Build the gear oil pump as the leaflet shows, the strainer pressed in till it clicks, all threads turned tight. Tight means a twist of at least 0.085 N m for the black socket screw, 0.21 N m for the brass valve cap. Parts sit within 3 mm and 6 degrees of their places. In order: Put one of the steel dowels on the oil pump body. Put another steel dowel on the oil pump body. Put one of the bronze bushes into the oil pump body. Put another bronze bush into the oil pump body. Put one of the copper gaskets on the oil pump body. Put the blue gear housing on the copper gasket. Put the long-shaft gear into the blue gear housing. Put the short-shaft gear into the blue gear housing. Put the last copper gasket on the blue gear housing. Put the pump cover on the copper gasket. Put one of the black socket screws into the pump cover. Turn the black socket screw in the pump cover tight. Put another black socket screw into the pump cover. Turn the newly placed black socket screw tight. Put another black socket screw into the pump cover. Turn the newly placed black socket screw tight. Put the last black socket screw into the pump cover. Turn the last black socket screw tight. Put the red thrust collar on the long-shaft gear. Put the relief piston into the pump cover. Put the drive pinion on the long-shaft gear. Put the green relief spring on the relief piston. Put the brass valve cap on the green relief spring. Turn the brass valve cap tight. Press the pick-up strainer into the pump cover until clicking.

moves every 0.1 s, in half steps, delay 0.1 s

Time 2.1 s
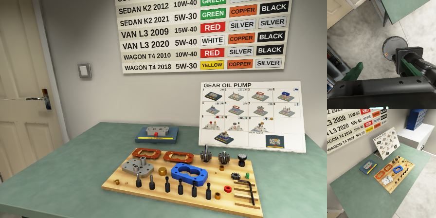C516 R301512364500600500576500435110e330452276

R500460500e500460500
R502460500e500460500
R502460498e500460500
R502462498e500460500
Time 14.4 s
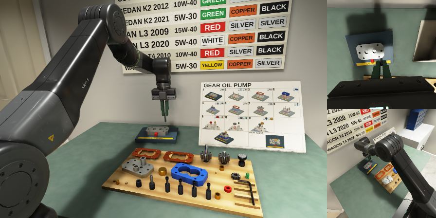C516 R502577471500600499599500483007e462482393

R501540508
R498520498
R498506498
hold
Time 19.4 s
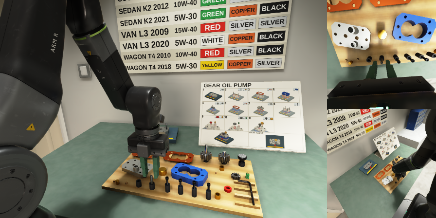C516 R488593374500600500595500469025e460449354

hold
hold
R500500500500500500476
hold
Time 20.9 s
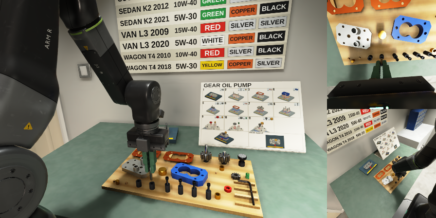C516 R489585375500600500595500469007e456445346

R492442578498496500500
R490470599500496500500
R489492607500496500500
R488502609500496500500
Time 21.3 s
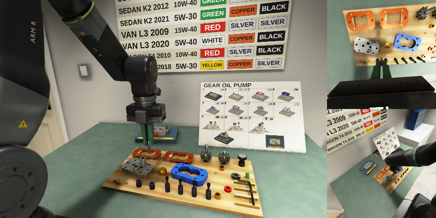C516 R487572390500600500596500471007e451443343

R488502609502494500500
R490502610
R490502610502496500500
R489502607502494500500
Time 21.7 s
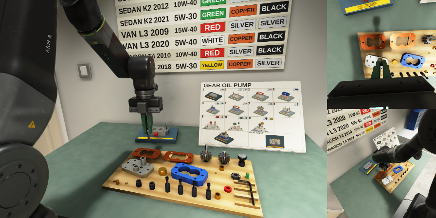C516 R485572414500600499597500474007e451449358

R489500607
R489500607500496500500
R489502607500494500500
R489502607502494500500
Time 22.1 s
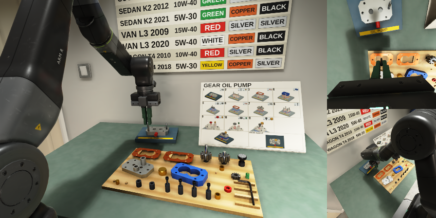C516 R483573438500600499597500478007e451458372

R491500608502496500500
R491502608502496500500
R489508603502496500500
R491530588502496500500
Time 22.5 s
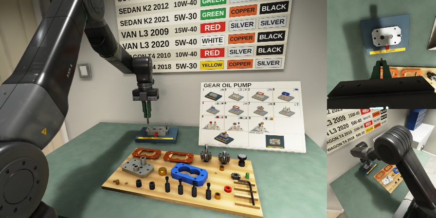C516 R481574462500600499598500481007e450471386

R493552564
R496556534
R499542510
R500522498
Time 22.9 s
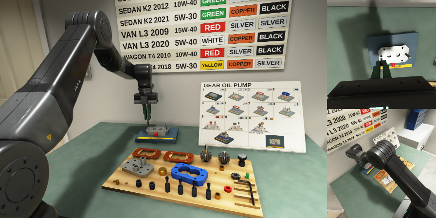C516 R479583477500600499599500483007e450485398

hold
hold
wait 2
R500498498500498500500
hold
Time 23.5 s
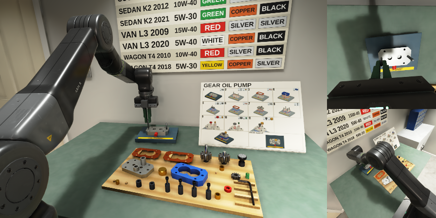C516 R479586477500600500599500483007e450487398

R500498496500500500500
hold
hold
hold
R500506498
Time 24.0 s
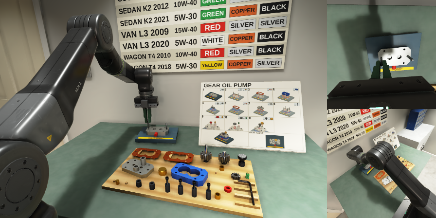C516 R479586477500600500599500484007e451487398

R500514498
R500518498
R500518498
R500512498
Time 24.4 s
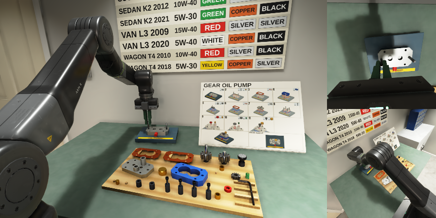C516 R479589477500600500599500484007e451488399

hold
hold
R500500498500500500514
hold
hold
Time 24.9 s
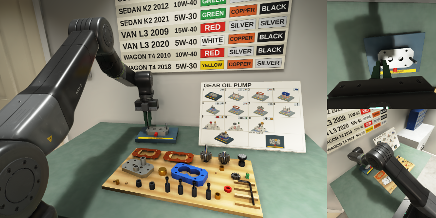C516 R479590477500600500599500484007e451489400

hold
hold
hold
R498472498500500500505
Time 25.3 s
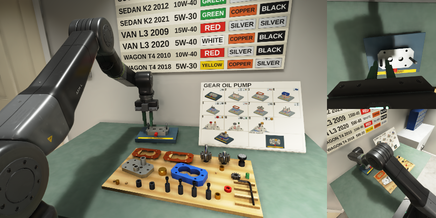C516 R479590477500600500599500484021e451489400

R500446496
R507420491
R516410478
R537426454500502500500
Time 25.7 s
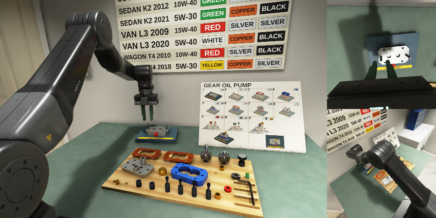C516 R480580476500600500599500484026e451484396

R555456431500504500500
R569486419500506500500
R569504415
R570512413500504500500
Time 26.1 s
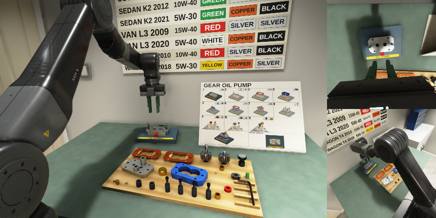C516 R491570463500600500598500481026e455472387

R569512415500504500500
R571512415500504500500
R570512413500504500500
R570512413498506500500
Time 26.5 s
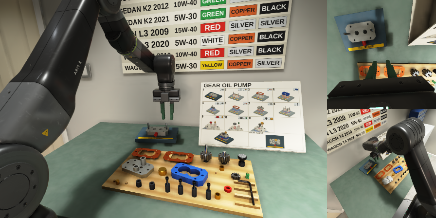C516 R506573445500600501598501478026e463466378

R569510415
R569512415500504498500
R570512413500504498500
R570512413500506500500
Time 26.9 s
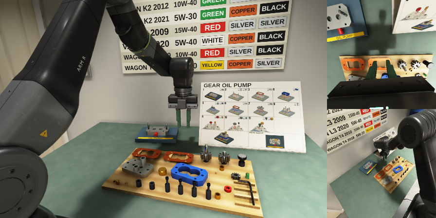C516 R521576426500600500597501475026e472463370

R569512415
R569514415498504498500
R567518417498504498500
R560538424500504500500
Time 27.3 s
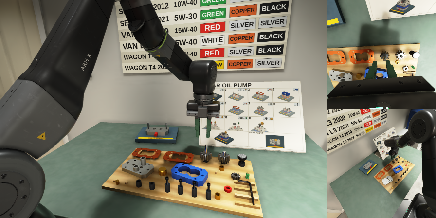C516 R537579408500600500596500472026e481462363

R551560435500504500500
R532574459
R512576479
R501560492
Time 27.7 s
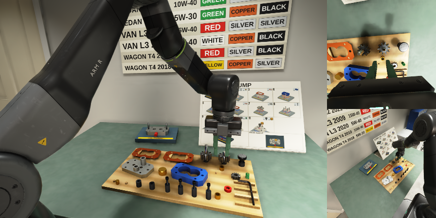C516 R548591395499600500595501470026e491467361

R498540496
R498518498
hold
hold
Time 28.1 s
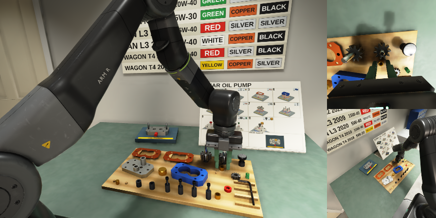C516 R549601394500600500595500470026e495473364

hold
hold
hold
R496498502
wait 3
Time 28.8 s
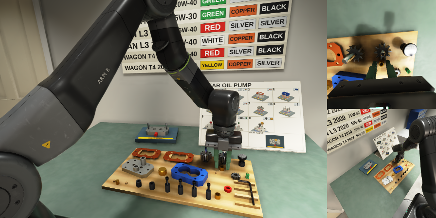C516 R548601394500600500595500470026e495472365

R496498498500502500475
hold
hold
hold
hold
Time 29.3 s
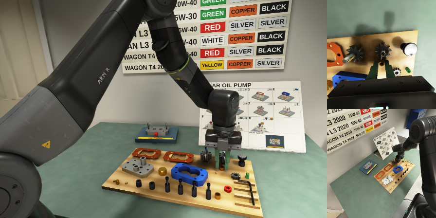C516 R548601394500600500595500469015e495472364

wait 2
R496476498
R496450500
R496422502
R493408509500504500500
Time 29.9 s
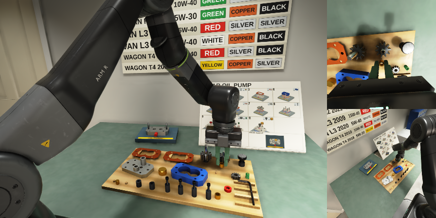C516 R548596394500600500595500469015e493469363

R479412530500516500500
R460430552500528500500
R448458571500536500500
R443484582500542500500
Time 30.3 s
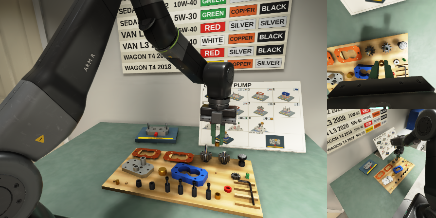C516 R544578400500600500591500458015e484461359

R440500588500546500500
R438502588500546500500
R439502586502544500500
R439502586502544500500
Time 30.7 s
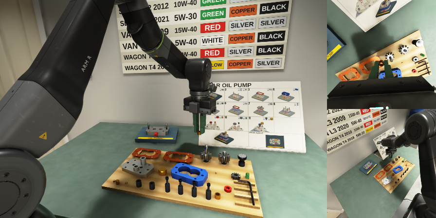C516 R532577419500600499572499431015e477463368

R438504588502546500500
R438504588500546500500
R441502586500546500500
R441502586502544500500
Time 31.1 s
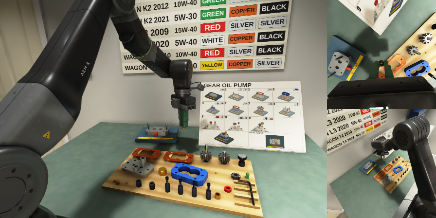C516 R519578438500600499545499411015e470468378

R441502586502544500500
R441502586502546500500
R440504588502546500500
R441512584502544500500
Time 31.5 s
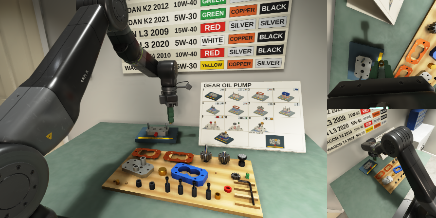C516 R506579458500600500512500401015e464476387

R453534567500536500500
R467554549500526500500
R483554524502514500500
R493540507
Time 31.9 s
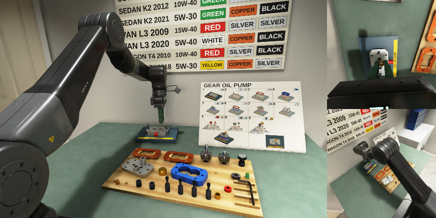C516 R496586473500600499485499401015e459488397

R498520498
hold
hold
hold
